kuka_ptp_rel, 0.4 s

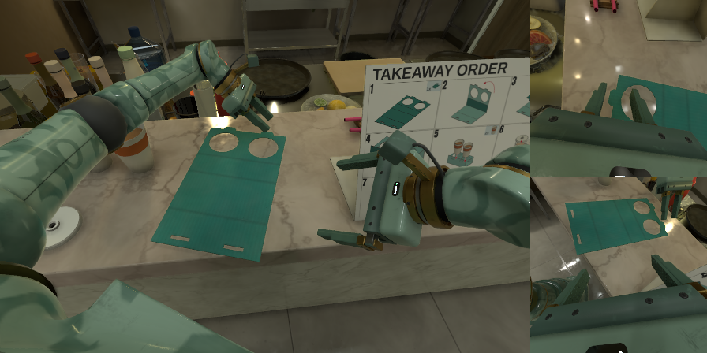R joints 78 38 -79 130 -130 61 -24, 370 22 134, 20 71 -67, 94 5 34, 110. L joints 70 37 -60 50 -98 89 -102, 614 252 48, 16 -68 -71, -97 -22 -1, 42. Torso joints 431. Base. Head 24 49. Camera 109 32 457, 60 26 -76, 40 -91 0

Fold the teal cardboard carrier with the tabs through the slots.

R: PTP_REL {A1 -6.52, A2 -7.65, A3 -6.20, A4 -0.45, A5 -11.58, A6 -4.79, A7 -1.57}
L: PTP_REL {A1 0.26, A2 -0.51, A3 -0.21, A4 -1.20, A5 0.10, A6 0.66, A7 -0.55}
